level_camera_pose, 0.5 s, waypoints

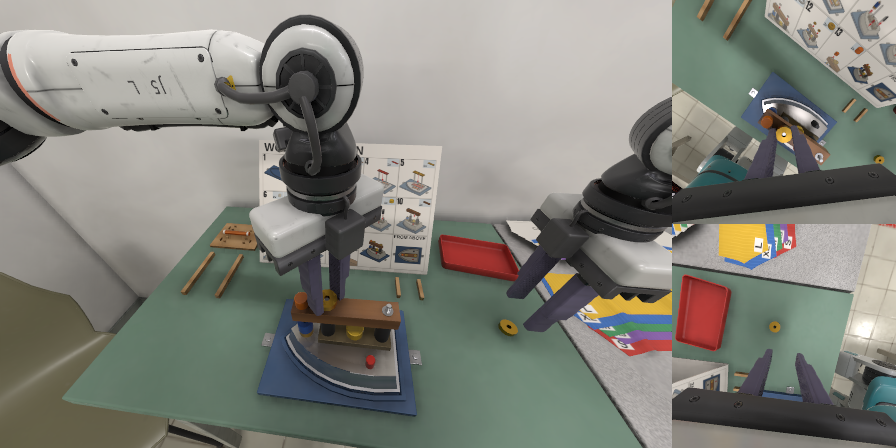R 294 316 187, 0 100 0, -11 0 -99, 43. L -13 278 181, 0 100 0, 78 0 63, 27. Base. Camera 444, 0 63 78, 100 0 0
R573579297500600500489500401043 L497569295500600500578500563027 B500500500

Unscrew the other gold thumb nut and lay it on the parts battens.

L497569295499600500480500598000
